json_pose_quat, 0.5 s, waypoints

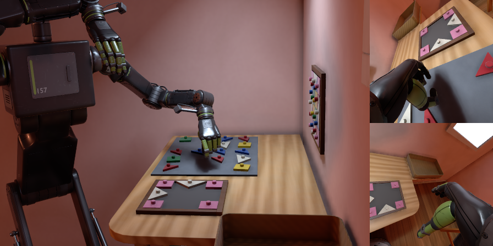R 420 75 1197, 0 0 -100, 100 0 0, 96, tips 15 -12 123, 21 106 124, 4 106 125, -13 107 122, -28 104 102. L 337 448 829, 0 0 -100, -88 48 0, 14, tips 17 -26 106, 17 -68 107, 7 -43 74, -10 -40 66, -22 -39 60. Base. Camera 1556 -438 1311, -81 54 -23, 56 83 -6
{"right": {"position": [0.420, 0.075, 1.197], "rotation": [0.000, -0.707, -0.707, 0.001], "gripper": 0.096, "thumb": [0.015, -0.012, 0.123], "index": [0.021, 0.106, 0.124], "middle": [0.004, 0.106, 0.125], "ring": [-0.013, 0.107, 0.122], "little": [-0.028, 0.104, 0.102]}, "left": {"position": [0.337, 0.448, 0.829], "rotation": [0.001, -0.511, 0.860, 0.001], "gripper": 0.014, "thumb": [0.017, -0.026, 0.106], "index": [0.017, -0.068, 0.107], "middle": [0.007, -0.043, 0.074], "ring": [-0.010, -0.040, 0.066], "little": [-0.022, -0.039, 0.060]}, "base": [0.000, 0.000, 0.000]}

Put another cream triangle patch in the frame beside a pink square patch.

{"right": {"position": [0.420, 0.076, 1.197]}, "left": {"position": [0.217, 0.608, 0.827], "rotation": [-0.003, -0.442, 0.897, 0.000], "middle": [0.007, -0.043, 0.073], "ring": [-0.010, -0.041, 0.066], "little": [-0.021, -0.039, 0.060]}}
